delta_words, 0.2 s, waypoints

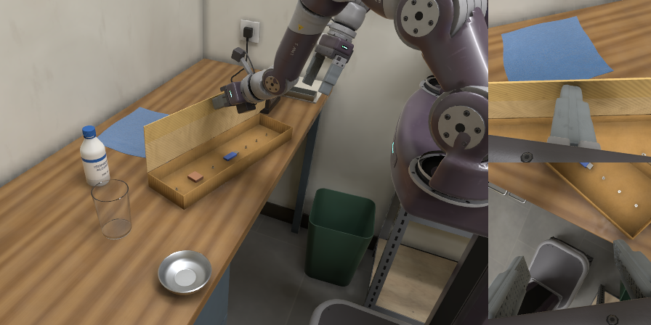R 210 396 943, -35 90 -26, -23 19 95, 94. L -42 453 923, -63 57 53, 72 17 67, 0. Camera 615, 3 57 82, 100 -6 0

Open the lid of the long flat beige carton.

R right 0 L left 46 down 16 away 40 tipaway 0 open 1
